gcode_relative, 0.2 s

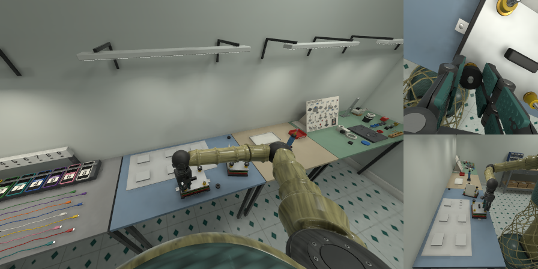R 552 -66 110, 0 1 -100, 15 -99 -1, 27. Base. Camera 131 -28 829, 73 -25 -64, -32 -95 0

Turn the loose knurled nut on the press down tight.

G91 G1 X0.1 Y0.1 Z-0.1 A0.0 B0.0 C-11.0 S17.7
